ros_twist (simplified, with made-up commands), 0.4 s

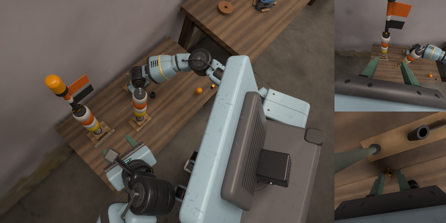R 618 -258 622, -1 -1 -100, -36 -93 1, 34. L 482 101 1126, 63 -31 -71, -44 -90 0, 60. Base. Camera 390 144 1698, 3 -33 -94, -89 -44 13

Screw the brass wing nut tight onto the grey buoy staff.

right_twist: {linear: {x: 0.003, y: -0.001, z: -0.014}, angular: {x: 0.00, y: 0.00, z: 0.00}}
right_gripper: {position: 0.034}
left_twist: {linear: {x: 0.000, y: 0.000, z: 0.000}, angular: {x: 0.00, y: 0.00, z: 0.00}}
left_gripper: {position: 0.060}
cmd_vel: {linear: {x: 0.000, y: 0.000}, angular: {z: 0.000}}
